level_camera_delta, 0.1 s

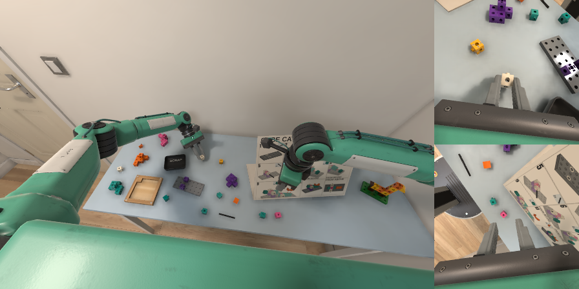R 213 483 236, 0 100 0, 44 0 90, 32. L -85 669 479, 44 70 -56, -78 0 -63, 19. Base. Head 6 50. Camera 1487, 0 77 64, 100 0 0

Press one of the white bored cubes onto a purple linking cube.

R500500500 L495473490513515485481 B500500500
